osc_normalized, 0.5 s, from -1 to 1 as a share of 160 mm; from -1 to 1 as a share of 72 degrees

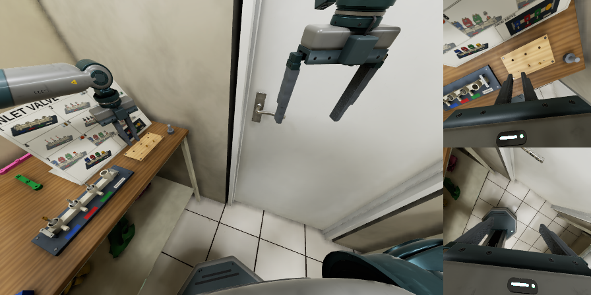R 391 -268 315, 0 0 -100, -12 -99 0, 128. L 641 270 94, -1 0 -100, 68 -73 -1, 23. Base. Camera 134 -14 514, 68 -12 -72, -18 -98 0

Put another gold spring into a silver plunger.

[-0.002, -0.002, 0.000, 0.000, 0.000, 0.000, -1.00, 0.139, -0.091, -0.215, 0.000, 0.001, 0.013, 0.64, 0.000, 0.000, 0.000]
